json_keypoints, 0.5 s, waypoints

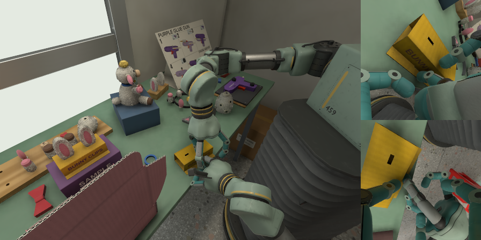R 482 -7 66, -15 26 -95, -46 83 30, 74, tips 0 -45 147, 39 22 146, -39 22 146. L 490 -19 11, 21 -81 -55, 14 -54 83, 10, tips 0 1 147, 16 -9 108, -17 -10 108. Base. Camera 617 318 516, -11 -74 -66, -99 12 2
{"right": {"points": [499.7, -38.8, 180.3, 503.8, -46.5, 51.8, 460.3, 31.5, 79.8], "thumb": [0.0, -44.8, 147.0], "index": [38.8, 22.4, 146.2], "middle": [-38.9, 22.3, 146.3]}, "left": {"points": [465.0, 78.0, 77.3, 492.0, -26.7, 23.1, 487.9, -10.7, -1.7], "thumb": [0.0, 0.7, 146.7], "index": [16.2, -9.4, 107.8], "middle": [-16.7, -9.6, 108.1]}, "base": [0.0, 0.0, 0.000]}

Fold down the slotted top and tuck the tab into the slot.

{"right": {"points": [503.8, -47.4, 197.7, 507.6, -55.3, 69.6, 465.8, 21.5, 96.3], "thumb": [0.0, -41.9, 144.0], "index": [36.2, 20.8, 143.2], "middle": [-36.4, 20.7, 143.4]}, "left": {"points": [465.3, 77.9, 77.0, 492.2, -27.2, 23.5, 487.6, -10.1, -3.0], "thumb": [0.0, -2.7, 145.0], "index": [16.2, -10.0, 108.4], "middle": [-16.6, -9.5, 108.9]}, "base": [0.1, 0.1, 0.000]}
